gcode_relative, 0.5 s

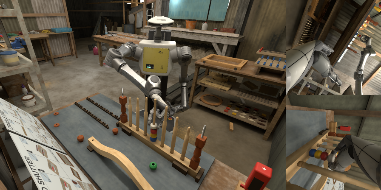R 836 96 908, 77 -30 -56, 36 93 0, 17, tips 15 26 134, 16 70 135, 7 48 71, -11 45 64. L 260 139 634, 32 -56 77, -84 22 50, 104, tips 9 10 133, 25 -112 135, 6 -113 135, -11 -113 131. Base. Camera 1412 146 1395, -86 -17 -49, -20 98 2

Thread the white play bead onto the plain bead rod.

T1 G91 G1 X0.3 Y0.0 Z-1.6 A0.0 B0.0 C0.0 S19.7
T1 M100 (thumb) -1.2 -6.8 0.8
T1 M100 (index) -0.5 6.2 0.6
